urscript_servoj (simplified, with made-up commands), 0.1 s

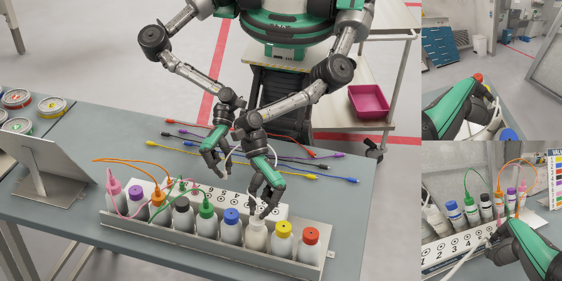R joints 65 38 -89 106 11 -68 139, 547 -50 88, 42 48 -77, 76 -65 1, 3, tips 15 33 124, 16 57 126, 6 45 63, -10 43 56, -22 42 51. L joints 70 -1 -55 41 2 -79 130, 730 102 162, 59 -15 -79, -18 -98 5, 2, tips 16 -34 124, 17 -57 125, 7 -45 63, -10 -43 56, -22 -41 51. Torso joints 334. Base. Camera 1527 286 1072, -72 -27 -64, -33 94 -3
right: servoj([1.1360, 0.6649, -1.5573, 1.8470, 0.1953, -1.1933, 2.4255])
right: rq_move(246)
right: set_thumb([0.015, 0.033, 0.124])
right: set_index([0.016, 0.057, 0.126])
right: set_middle([0.006, 0.045, 0.063])
right: set_ring([-0.010, 0.043, 0.056])
right: set_little([-0.022, 0.042, 0.051])
left: servoj([1.2183, -0.0130, -0.9584, 0.7223, 0.0412, -1.3848, 2.2646])
left: rq_move(251)
left: set_thumb([0.016, -0.034, 0.124])
left: set_index([0.017, -0.057, 0.125])
left: set_middle([0.007, -0.045, 0.063])
left: set_ring([-0.010, -0.043, 0.056])
left: set_little([-0.022, -0.041, 0.051])
set_torso([0.334])
set_base([0.000, 0.000, 0.0000])

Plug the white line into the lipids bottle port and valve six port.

right: servoj([1.1370, 0.6628, -1.5565, 1.8409, 0.1991, -1.1896, 2.4228])
right: rq_move(255)
right: set_thumb([0.017, 0.045, 0.121])
right: set_index([0.018, 0.045, 0.122])
right: set_little([-0.021, 0.041, 0.051])
left: servoj([1.2169, -0.0312, -0.9615, 0.6741, 0.0408, -1.3567, 2.2691])
left: rq_move(255)
left: set_thumb([0.018, -0.062, 0.112])
left: set_index([0.021, -0.029, 0.111])
left: set_ring([-0.010, -0.043, 0.057])
left: set_little([-0.021, -0.041, 0.051])
set_base([0.000, 0.000, -0.0002])
